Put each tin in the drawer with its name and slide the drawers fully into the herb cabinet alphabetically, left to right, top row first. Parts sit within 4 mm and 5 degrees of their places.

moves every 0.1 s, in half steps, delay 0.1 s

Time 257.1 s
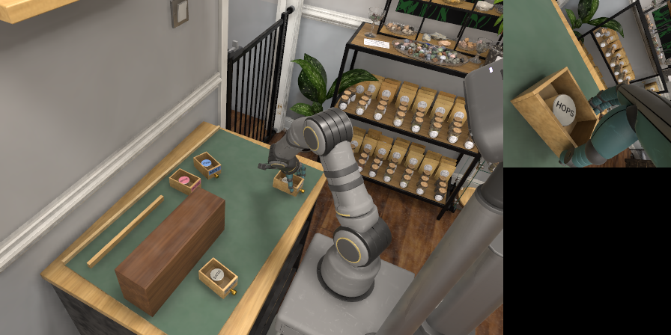C543 R553725480523596487550500587057t513505604i518574605m504574606e549619414

Rt499500500i499500500m500495500
Rt500501500i500499500m500500499
Rt500510500i500494500m500498499
R500498500t501521498i500488499m500495499
R500496500501500503500t502526497i499484499m500492499
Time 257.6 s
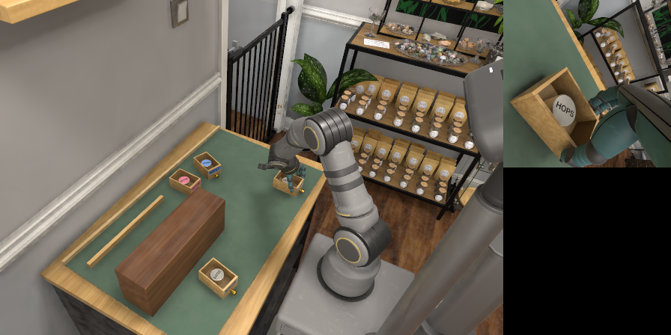C543 R553725480523596487550500587054t513506605i518572605m504573605e549619414

R500490500502500504500t502524497
R494480498503496507500t502525496i499483498m500490499
R487468494504490505500i500483498
R472458489502478504500
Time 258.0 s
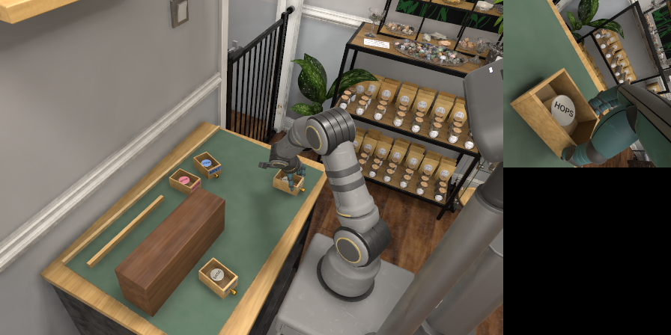C543 R552722480520597489548501588052t513507605i517572605m504572605e550617412

R457454482501468503500
R445454479499460502500
R439458477500456500500
R437460476500452500500
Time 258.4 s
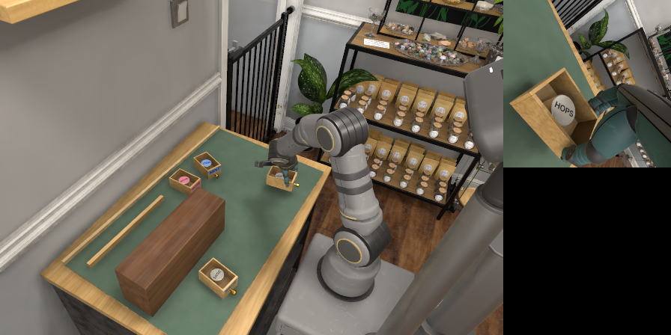C543 R544714476521598493528501596052t513507605i518572605m504572605e554612405

R435460475500452500500
R435458475500452500500
R437460476500452500500
R437460476499452502500
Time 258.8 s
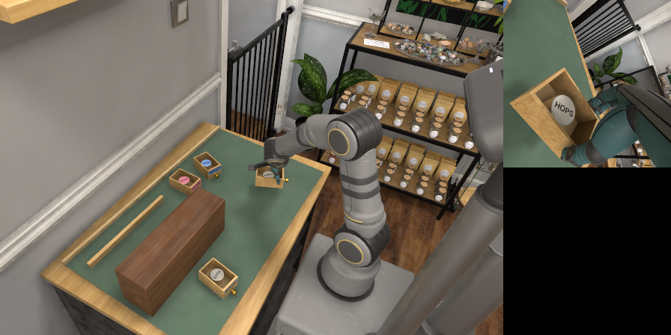C543 R533708472522598500499500600052t513507605i518572605m504572605e559609398

R437460476499452502500
R437460476500452500500
R437460476500452500500
R437460476500452500500
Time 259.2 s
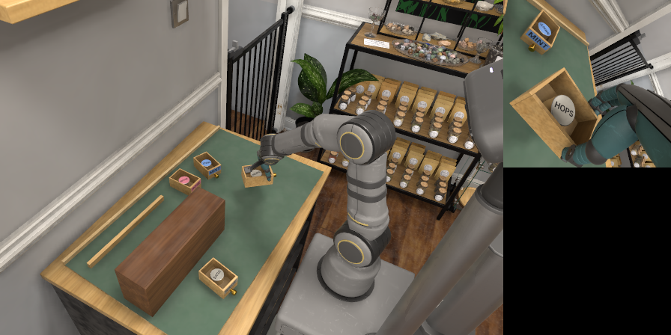C543 R522701468521598506470500595052t513507605i518572605m504572605e563607394

R437460476499452502500
R437460476499452502500
R437458476500452500500
R436458478500452500500
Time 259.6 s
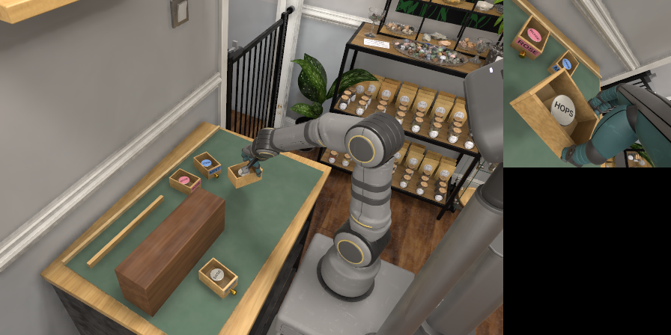C543 R510694464518598512444500583052t513507605i518572605m504572605e565606391

R437460476500452500500
R437460476499452502500
R437462476500452500500
R437464476500450500500
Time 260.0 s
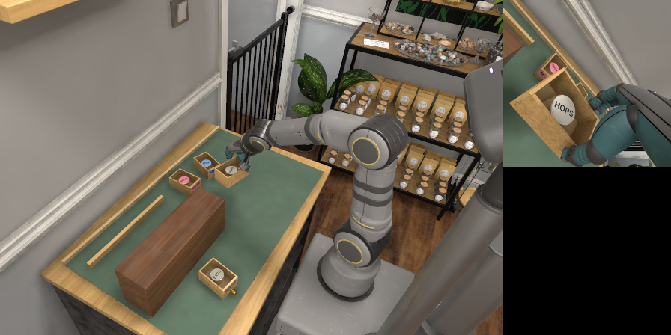C543 R501688461515598516425500566052t513507605i518572605m504572605e566606390

R437470476500450500500
R439478477499450502500
R439486477499452502500
R436494478500452500500
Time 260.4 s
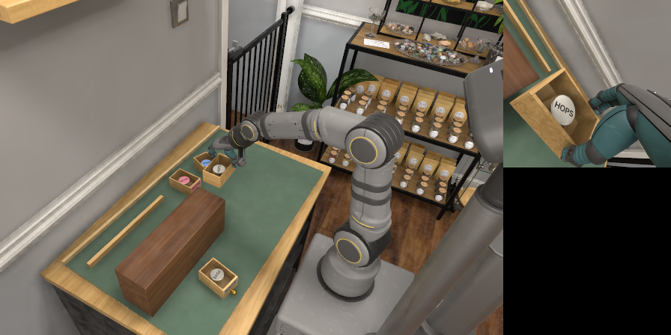C543 R488682456508598520408500538052t513507605i518572605m504572605e564606392

R437498476500452500500
R437500476500450500500
R439500477499450502500
R438500479499452502500
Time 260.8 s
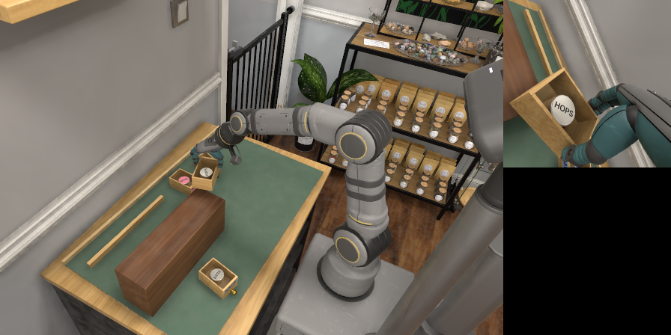C543 R477682452503598521400501510052t513507605i518572605m504572605e560608397

R438500479499452502500
R439498477500452500500
R439498477500452500500
R439498477500452500500
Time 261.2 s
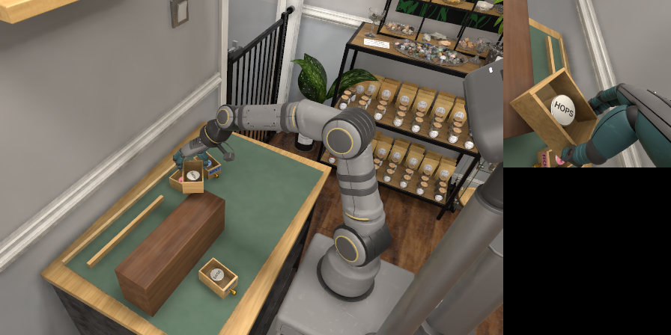C543 R468682449497598521401501485052t513507605i518572605m504572605e556611403

R438500479499452502500
R438500479499452502500
R439500477499452502500
R439500477500452500500
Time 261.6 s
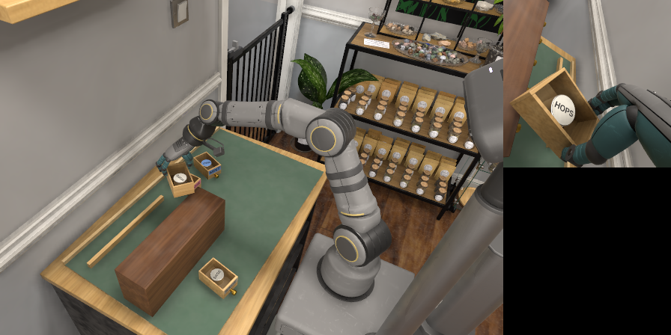C543 R455682444490598519411500453052t513507605i518572605m504572605e547618412

R439504477500452500500
R439518480500454500500
R442536479499456502500
R448566481499460502500
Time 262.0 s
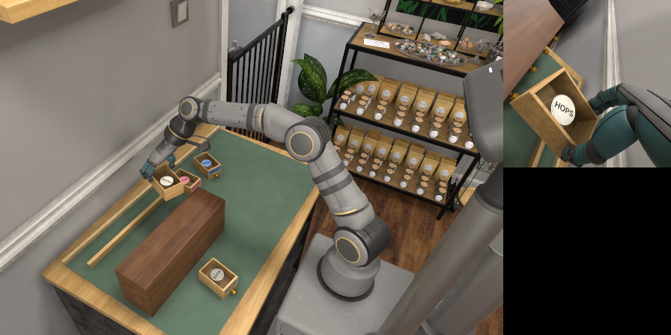C543 R444685440486598515428500430052t513507605i518572605m504572605e537630418

R458594484500466500500
R470616488500476500500
R482622491500484500500
R499604490
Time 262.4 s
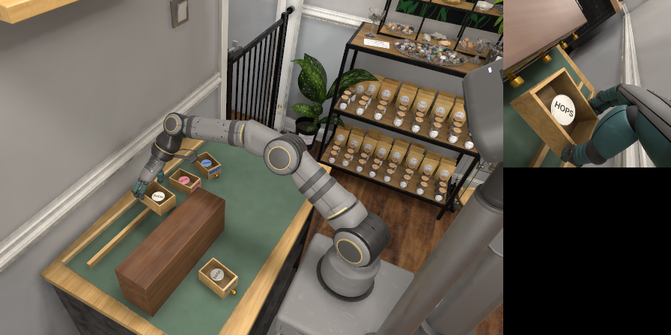C543 R438703438483598512441500419052t513507605i518572605m504572605e528645421

R512580489502494501500
R520546487
R519522489
R514506493
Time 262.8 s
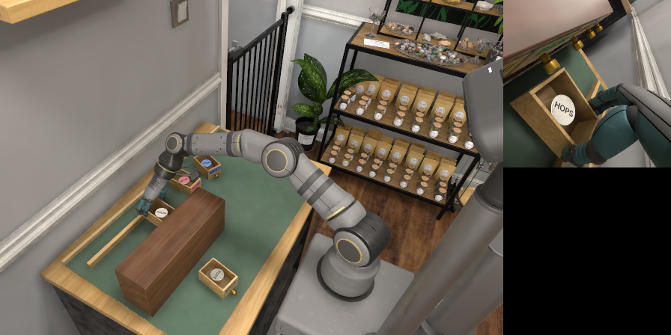C543 R440714435483598513443500418052t513507605i518572605m504572605e529645422

hold
hold
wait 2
R504494498505500508500
R510490495511500516500
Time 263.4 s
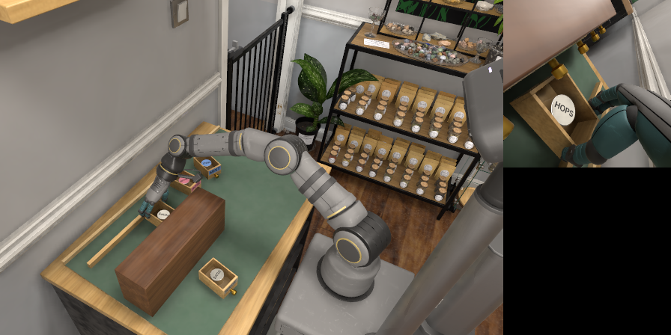C543 R441714435482598513443500418052t513507605i518572605m504572605e530644423

R514490493511500516500
R517494492
R513496492
R510498495
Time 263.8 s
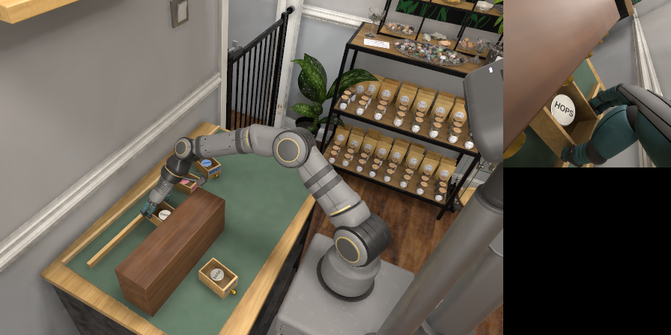C543 R443713434475595518443500418052t513507605i518572605m504572605e535638423

R509494501
R508492505498498499500
R506496502494494494500
R505502496493490488500
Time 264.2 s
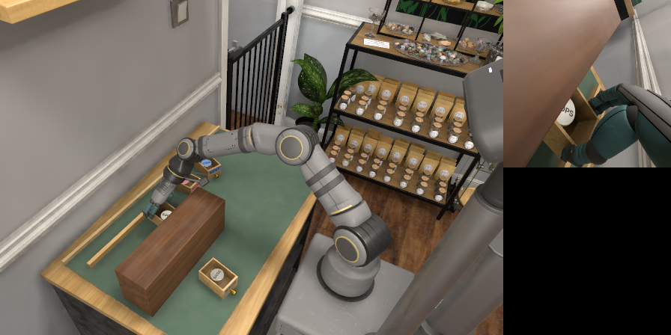C543 R444712434475595517444500417052t513507605i518572605m504572605e536637423

R505510489491488485500
R507510490493488486500
R505506492
hold
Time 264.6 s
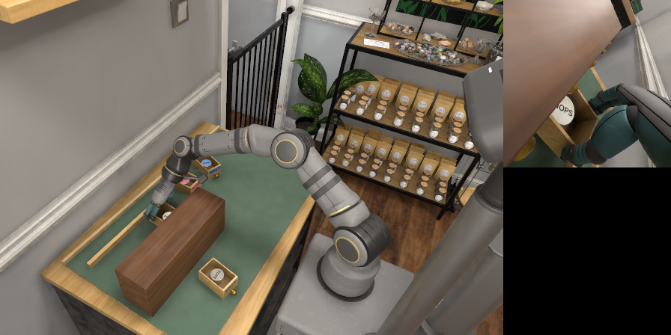C543 R445714432482598511449500414052t513507605i518572605m504572605e533641423

hold
hold
R504500498
R509500494
R518500488
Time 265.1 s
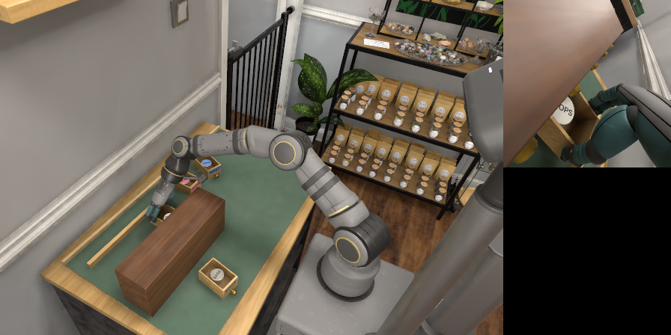C543 R446714432482598511450500413052t513507605i518572605m504572605e533640423

R523500484t500525496m501492499
R525500483
R523500486
hold
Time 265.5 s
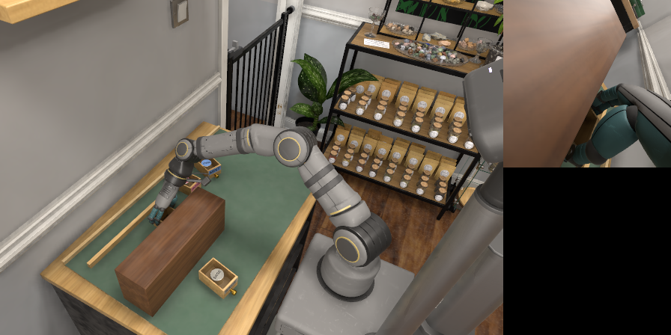C543 R449715429482598511450500413052t512507605i518572605m504572605e536636423

hold
hold
hold
Rt501513499i499492500m500496500
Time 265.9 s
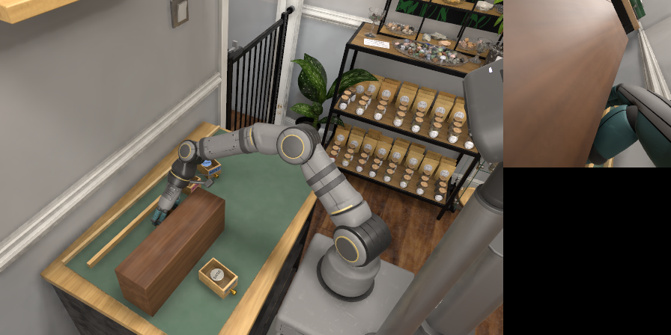C543 R451715428482598511450500413052t512507605i518572605m505572605e537636423

Rt501500500i500500501m500499500
Rt500499500i500501500m500501500
Rt500499500i500501500m500502500
Rt499499500i500502500m500502500
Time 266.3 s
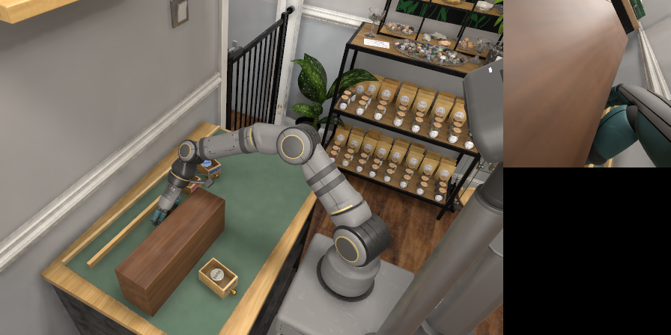C543 R451715428482598511450500413056t513505604i518573606m504573605e536636423

Rt500498500i500503500m500503500
Rt500494500i500506500m500505500
Rt500495500i500504500m499504500
Rt500497500m499502500
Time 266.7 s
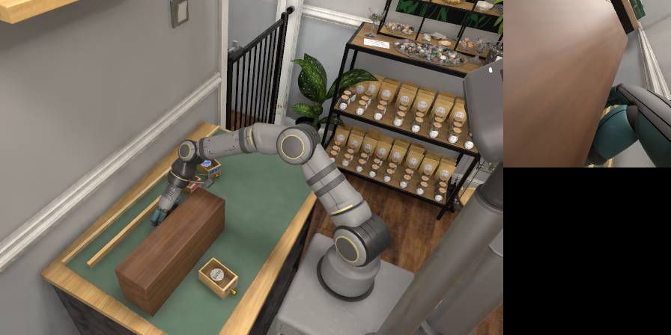C543 R451715428482598511450500413061t512503605i518576606m504576605e536636423

hold
R488500507
R469500518
R455502526500504500500
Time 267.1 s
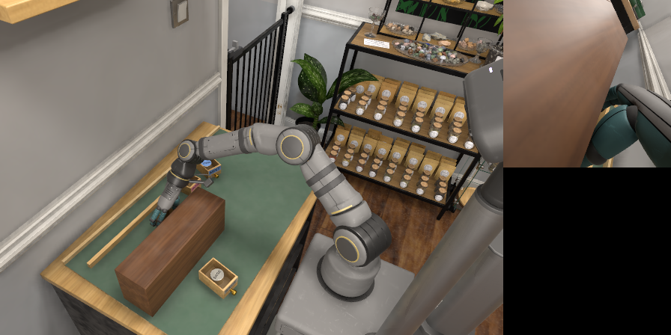C543 R450715429482598511450500413067t512500604i518579606m504579605e536636423

R452504526502514497500
R460504522503526495500
R470506514503536492500
R477508509504542491500
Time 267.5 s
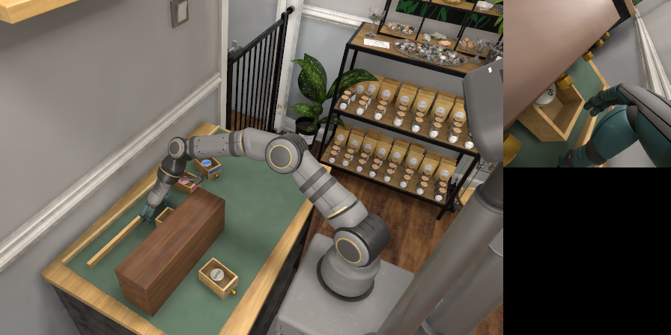C543 R442716433487598514440503420067t512500604i518579606m504579605e530643421

R483508508504546491500
R484506506504546491500
R484506506502544489500
R483506508502544489500
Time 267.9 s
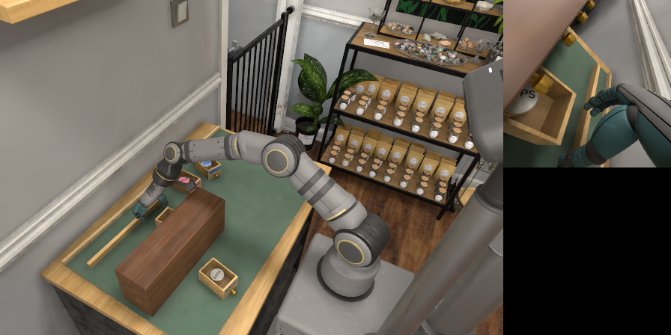C543 R439717434496598517423508437067t512500604i518579606m504579605e528641418

R483508508502544489500
R483508508500544488500
R483508508499544490500
R483508508498544489500
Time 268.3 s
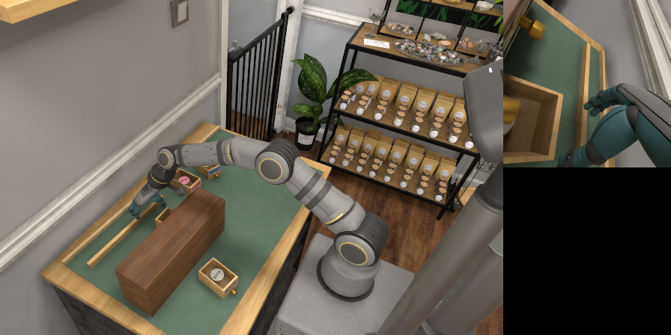C543 R436719436509598517409515462067t512500604i518579606m504579605e523643412

R483508508499544490500
R484510506498544489500
R484510506497544491500
R484510499495536492500
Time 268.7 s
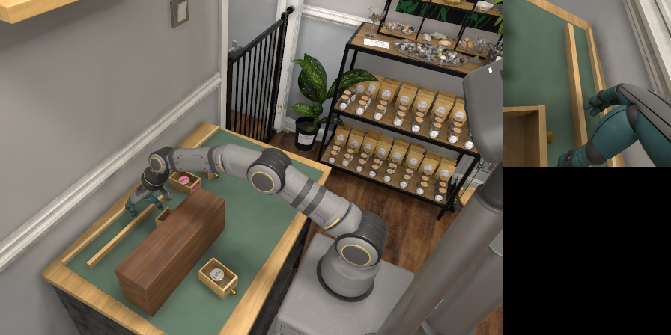C543 R434720437519598511403520487067t512500604i518579606m504579605e519647408

R481510485499524494500
R489510476498512496500
R502506475498506496500
R521502478495502492500
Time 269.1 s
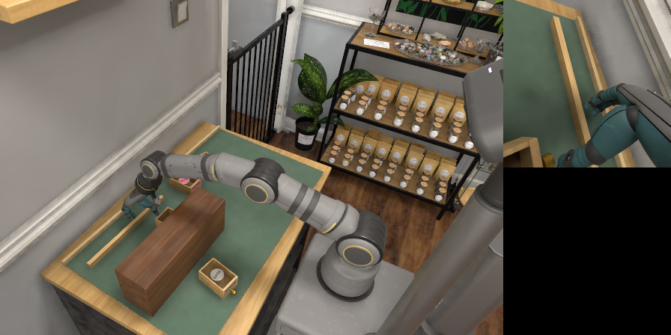C543 R431722434523597508403523498067t512500604i518579606m504579605e516651405

R537498476493500488500
R552500472491500485500t502500500
R559502467489500481500t503499500
R555504471489500481500
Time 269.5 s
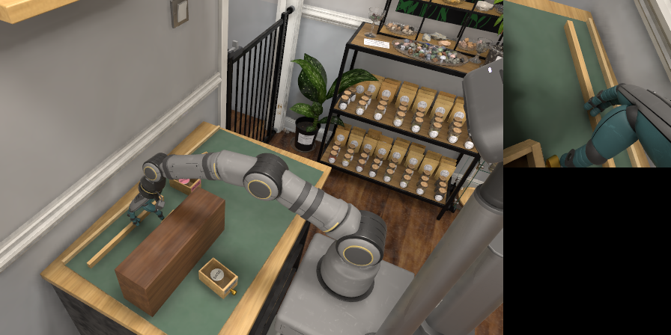C543 R439722429531595503405531497065t512501605i518579606m504579605e518644404

R540502478
R525502487
R513500494499500497500
hold
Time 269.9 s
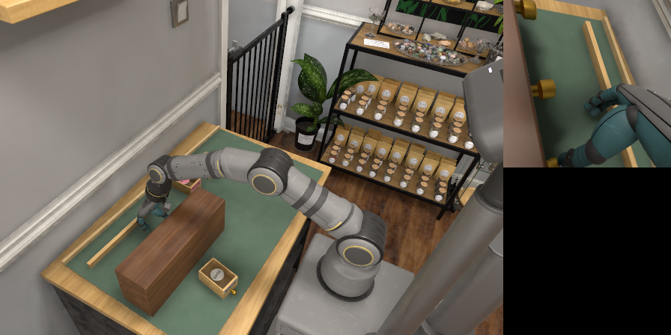C543 R445723426536593500407536496064t512502605i518579606m504579605e520641403

Rt501497500
hold
Rt502496500
R501498503t502499500m500498500
R497490505t502505500i500494500m500492500
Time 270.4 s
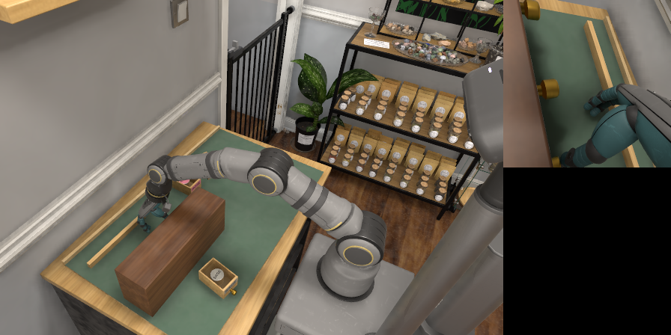C543 R445723425537593500407537496064t511503605i518579606m504579605e520641403

R493480507499498502500t502509500i500490500m500488500
R490454508497490505500t501509500m500488500
R495430508496484507500t500509500i500491500m500488500
R503414507493476510500t500509500i500490500m500494500
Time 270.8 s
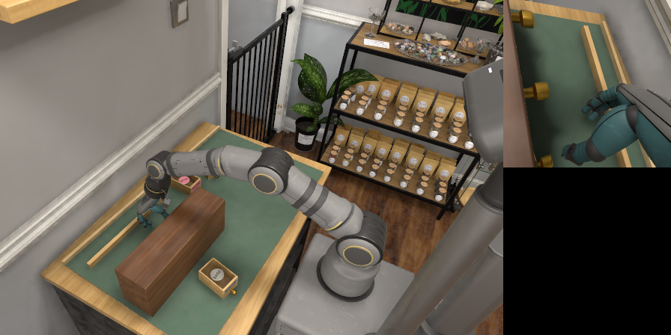C543 R444716427535594500407535491043t513511605i518569606m504565606e521640404

R511416505491470511500t500509500i500489500m500494500
R518436502489462514500t500501499i500497499m500498499
R521458501486460515500t500509498i499493498m500493499
R522476502484458514500t500502500i500498500m500498500
